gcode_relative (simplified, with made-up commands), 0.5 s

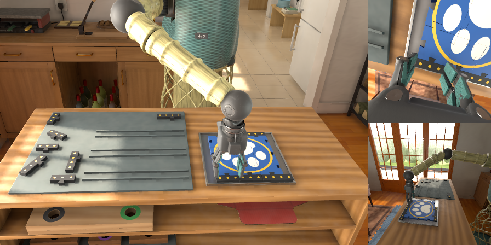R 880 88 52, 0 -1 -100, -9 100 -1, 65. Base. Camera 1680 -42 725, -85 -2 -53, -3 100 2

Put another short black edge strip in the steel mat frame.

G91 G1 X4.7 Y-68.3 Z26.0 A0.1 B0.1 C0.0 S82.2
